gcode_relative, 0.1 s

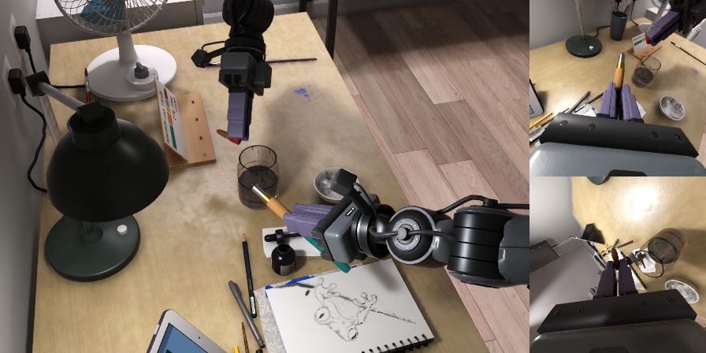R 415 -109 160, 41 65 -63, -50 -42 -76, 10. L 409 88 145, 38 -80 -46, -90 -43 -1, 12. Base. Camera 690 576 799, -30 -64 -71, -90 44 -1

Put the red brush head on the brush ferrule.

T1 G91 G1 X11.1 Y20.8 Z5.2 A0.4 B-7.6 C-0.3 S0.1
T2 G91 G1 X0.0 Y0.0 Z0.0 A0.0 B0.0 C0.0 S0.4
